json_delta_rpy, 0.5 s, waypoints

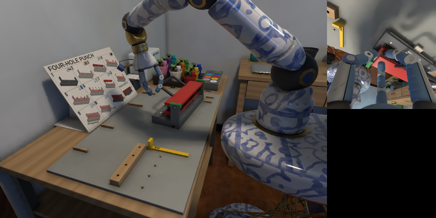R 512 -41 161, -25 3 -97, -7 -100 -1, 22, tips 0 -19 147, 16 10 147, -17 9 147. Base. Camera 211 643 453, 31 -84 -45, -94 -34 -3

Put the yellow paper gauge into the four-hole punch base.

{"arm": {"position": {"x": -57.0, "y": 169.9, "z": -85.0}, "rotation": {"roll": -1.2, "pitch": -8.2, "yaw": 3.3}, "grip": 0.16, "thumb": {"thumb_x": 0.0, "thumb_y": -0.1, "thumb_z": 0.0}, "index": {"index_x": 0.1, "index_y": 0.1, "index_z": 0.0}, "middle": {"middle_x": -0.1, "middle_y": 0.1, "middle_z": 0.0}}, "base": {"forward": 0.1, "left": -0.1, "turn_left": 0.0}}
